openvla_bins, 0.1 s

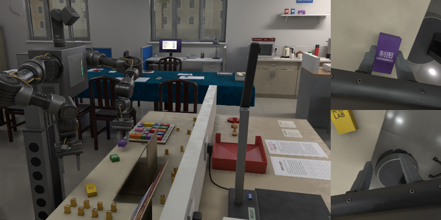R -411 256 1300, 0 96 28, -93 10 -36, 54. L -235 176 1667, -1 99 16, -98 -4 19, 37. Base. Camera 678, 0 -96 -28

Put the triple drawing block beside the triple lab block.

133 130 125 128 128 128 126 132 119 138 128 114 123 65 128 128 128
